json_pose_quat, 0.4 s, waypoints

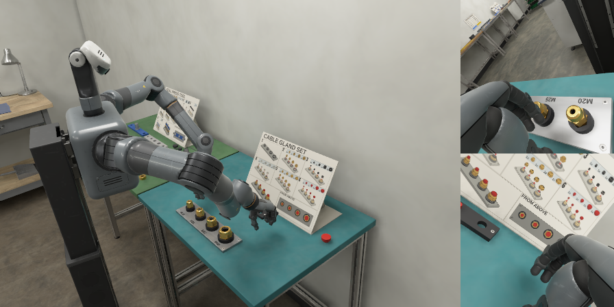R 519 -242 82, -1 0 -100, 99 13 -1, 42, tips 17 18 123, 26 75 124, 6 76 124, -13 40 67. L 396 76 88, 0 0 -100, 55 83 0, 34, tips 17 -22 124, 26 -72 124, 6 -72 124, -13 -40 67. Base. Camera -4 -1247 959, 34 82 -45, 90 -43 -9
{"right": {"position": [0.519, -0.242, 0.082], "rotation": [0.004, -0.658, -0.753, 0.002], "gripper": 0.042, "thumb": [0.017, 0.018, 0.123], "index": [0.026, 0.075, 0.124], "middle": [0.006, 0.076, 0.124], "ring": [-0.013, 0.040, 0.067]}, "left": {"position": [0.396, 0.076, 0.088], "rotation": [0.001, 0.289, 0.957, -0.002], "gripper": 0.034, "thumb": [0.017, -0.022, 0.124], "index": [0.026, -0.072, 0.124], "middle": [0.006, -0.072, 0.124], "ring": [-0.013, -0.040, 0.067]}, "base": [0.000, 0.000, 0.000]}

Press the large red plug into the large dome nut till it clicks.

{"right": {"position": [0.615, -0.300, 0.078], "rotation": [0.001, -0.708, -0.706, 0.003], "thumb": [0.017, 0.017, 0.123], "index": [0.026, 0.076, 0.124], "middle": [0.006, 0.077, 0.124]}, "left": {"position": [0.421, 0.118, 0.086], "rotation": [0.004, 0.075, 0.997, -0.002], "thumb": [0.017, -0.022, 0.123], "index": [0.026, -0.073, 0.125]}}
